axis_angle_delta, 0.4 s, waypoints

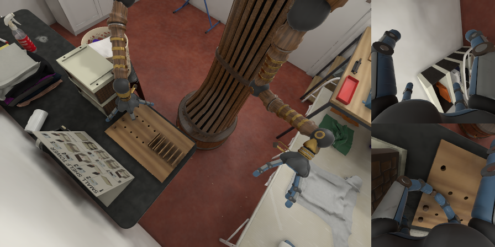R 678 -134 759, 0 0 -100, 19 98 0, 14, tips 0 -16 163, 146 0 158, 0 18 163, -142 0 161. L 380 664 1000, 81 14 -57, -40 -59 -70, 195, tips 0 110 179, 110 0 179, 0 -110 179, -110 0 179. Base. Camera 823 462 1803, -34 -29 -90, -80 60 10

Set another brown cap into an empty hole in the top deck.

right position: 0.0 0.0 -0.1; gripper: 0.0; thumb: 0.0 0.2 -0.3; index: -0.9 0.0 0.8; middle: 0.0 -0.5 -0.4; ring: 0.8 0.0 0.6
left position: 0.0 0.0 0.0; rotation: 0.94 0.34 0.02 0.1; middle: 0.0 0.0 0.0
